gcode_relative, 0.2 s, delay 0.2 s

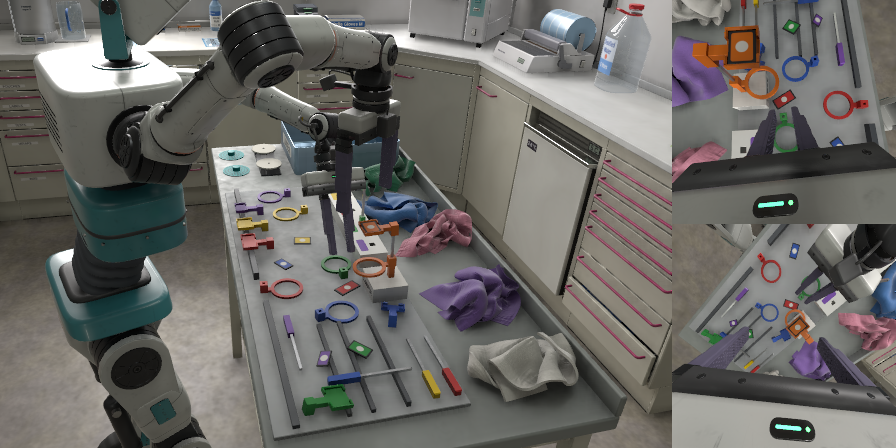R 399 -330 254, 0 0 -100, 93 36 0, 128. L 416 -236 79, -12 -48 -87, -97 24 0, 29. Base. Camera -183 -1126 738, 48 73 -49, 85 -53 3

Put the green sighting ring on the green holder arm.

T2 G91 G1 X0.2 Y-0.1 Z-0.9 A0.1 B0.2 C0.3 S28.7
